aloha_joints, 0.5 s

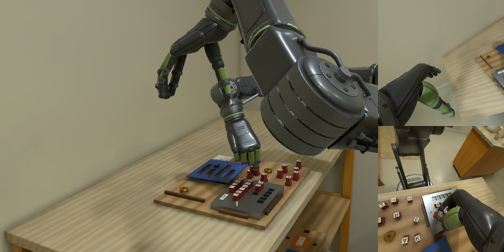R joints 86 27 -88 82 114 -91 -68, 434 -97 89, -4 -27 -96, -61 77 -19, 2, tips 16 34 124, 17 57 125, 7 45 63, -10 43 56, -22 42 51. L joints 117 58 -73 109 -93 100 -130, 443 254 369, 0 0 -100, -100 0 0, 96, tips 15 12 123, 21 -106 124, 4 -106 125, -13 -107 122, -28 -104 102. Torso joints 420. Base. Camera 147 936 515, 40 -87 -27, -91 -41 -5
[2.034, 1.005, -1.271, 1.899, -1.618, 1.740, -2.267, 1.00, 0.015, 0.012, 0.123, 0.021, -0.106, 0.124, 0.004, -0.106, 0.125, -0.013, -0.107, 0.122, -0.028, -0.104, 0.102, 1.495, 0.469, -1.529, 1.431, 1.990, -1.595, -1.191, 0.02, 0.016, 0.034, 0.124, 0.017, 0.057, 0.125, 0.007, 0.045, 0.063, -0.010, 0.043, 0.056, -0.022, 0.042, 0.051, 0.420, 0.000, 0.000, 0.000]

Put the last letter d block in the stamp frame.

[2.029, 1.008, -1.273, 1.908, -1.621, 1.735, -2.261, 1.00, 0.015, 0.012, 0.123, 0.021, -0.106, 0.124, 0.004, -0.106, 0.125, -0.013, -0.107, 0.122, -0.028, -0.104, 0.102, 1.519, 0.168, -1.591, 1.389, 1.895, -1.807, -1.599, 0.01, 0.017, 0.044, 0.121, 0.018, 0.048, 0.122, 0.007, 0.045, 0.063, -0.011, 0.043, 0.055, -0.022, 0.042, 0.051, 0.423, 0.000, 0.000, 0.000]
